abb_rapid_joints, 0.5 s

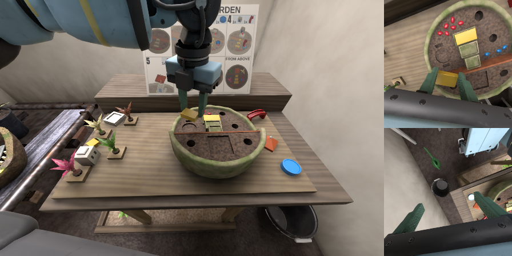R joints 62 142 9 107 150 -107 18, 276 -380 371, 0 0 -100, 0 100 0, 110. L joints 154 19 -101 90 -63 89 48, 514 54 163, 0 0 -100, -36 -93 0, 43. Torso joints 257. Base. Head 9 46. Camera 238 12 378, 69 11 -72, 16 -99 0
T_ROB_R: MoveAbsJ [62.1,141.5,9.3,106.7,149.6,-107.3,18.3], vmax, fine, tool0;
T_ROB_R: g_MoveTo 110.0;
T_ROB_L: MoveAbsJ [154.4,18.6,-100.7,89.9,-63.1,89.3,47.8], vmax, fine, tool0;
T_ROB_L: g_MoveTo 43.0;
Set_torso [256.9];
Set_base [0.0,0.0,0.0];
Set_head [8.9,46.1];

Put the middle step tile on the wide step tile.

T_ROB_L: MoveAbsJ [152.4,8.5,-103.6,76.7,-62.9,87.3,64.6], vmax, fine, tool0;
T_ROB_L: g_MoveTo 33.1;
Set_base [-0.2,0.1,0.0];
